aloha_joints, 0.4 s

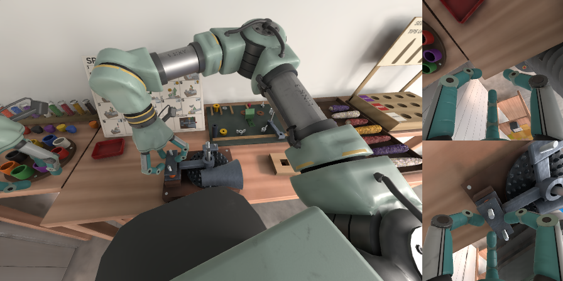R joints 109 11 -93 109 -100 109 45, 360 1 85, -12 -10 -99, -95 -27 14, 34, tips 0 -24 131, 26 15 134, -19 9 130. L joints 123 55 -100 118 -106 119 -83, 395 268 148, 1 0 -100, -27 -96 -1, 45, tips 0 30 146, 27 -15 147, -26 -16 146. Torso joints 193. Base. Head -22 47. Camera 99 -28 429, 63 -26 -73, -37 -93 0
[2.155, 0.955, -1.751, 2.061, -1.847, 2.068, -1.445, 0.32, 0.000, 0.030, 0.146, 0.027, -0.015, 0.147, -0.026, -0.016, 0.146, 1.909, 0.188, -1.628, 1.896, -1.741, 1.898, 0.786, 0.24, 0.000, -0.024, 0.131, 0.026, 0.015, 0.134, -0.019, 0.009, 0.130, 0.193, 0.000, 0.000, 0.000, -0.384, 0.821]

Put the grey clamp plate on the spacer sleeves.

[2.154, 0.954, -1.751, 2.061, -1.847, 2.068, -1.445, 0.32, 0.000, 0.031, 0.146, 0.027, -0.015, 0.147, -0.026, -0.016, 0.146, 1.907, 0.189, -1.630, 1.897, -1.743, 1.896, 0.787, 0.22, 0.000, -0.024, 0.131, 0.025, 0.014, 0.134, -0.019, 0.009, 0.130, 0.193, 0.000, 0.000, 0.000, -0.384, 0.821]
